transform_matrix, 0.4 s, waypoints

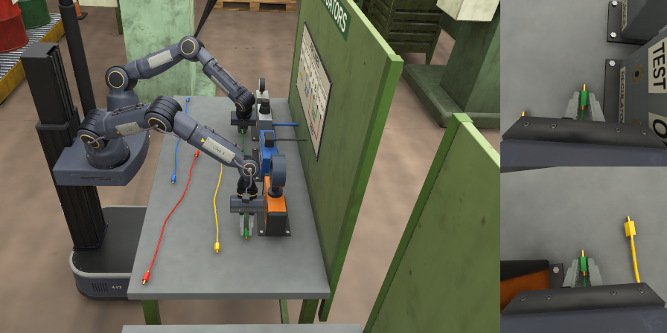R 589 -497 15, 0 -42 -91, -100 0 0, 17. L 591 130 15, 0 43 -90, 100 0 0, 17. Base. Camera 518 -1434 1027, 6 79 -62, 100 -4 5
right matrix: -0.004 -1.000 -0.002 0.589 -0.906 0.005 -0.423 -0.497 0.423 0.001 -0.906 0.015; gripper: 0.017
left matrix: 0.003 1.000 -0.001 0.591 0.905 -0.002 0.426 0.130 0.426 -0.002 -0.905 0.015; gripper: 0.017
base: 0.000 0.000 0.000

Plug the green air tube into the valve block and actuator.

right matrix: 0.215 -0.971 0.101 0.580 -0.881 -0.238 -0.410 -0.487 0.422 -0.001 -0.906 0.147; gripper: 0.000
left matrix: 0.221 0.970 0.106 0.573 0.878 -0.245 0.411 0.106 0.425 0.002 -0.905 0.147; gripper: 0.000
